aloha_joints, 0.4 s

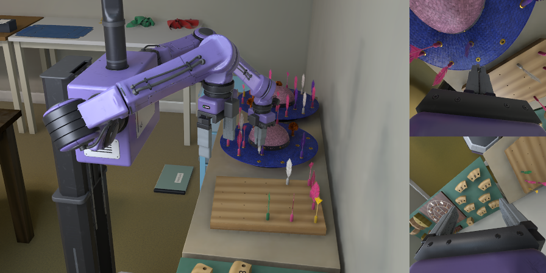R joints 163 65 46 108 73 134 -171, 402 -331 439, 0 0 -100, 39 92 0, 94. L joints 104 63 63 110 -63 -88 -61, 470 282 135, 0 0 -100, 74 -67 0, 6. Torso joints 756. Base. Camera 547 -1324 965, -15 88 -45, 98 17 0
[1.810, 1.097, 1.097, 1.921, -1.105, -1.531, -1.066, 0.06, 2.843, 1.133, 0.802, 1.886, 1.267, 2.339, -2.976, 1.00, 0.756, 0.000, 0.000, 0.000]

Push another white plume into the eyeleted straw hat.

[1.720, 1.075, 1.101, 1.893, -1.198, -1.452, -1.084, 0.00, 2.845, 1.133, 0.802, 1.886, 1.267, 2.341, -2.977, 1.00, 0.756, 0.000, 0.000, 0.000]
